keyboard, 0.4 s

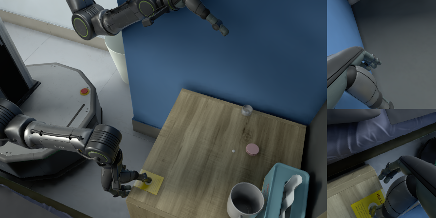R -87 855 363, 66 74 11, -73 67 -11, 69, tips 18 12 148, 28 99 149, 7 99 149, -12 48 79, -26 47 71. L 162 393 600, 83 20 -52, -19 98 8, 114, tips 18 13 147, 25 -124 148, 5 -125 149, -15 -125 145, -33 -123 122. Camera 842, 0 79 61, 100 0 0

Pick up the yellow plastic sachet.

R> a11 f3 w5 x1
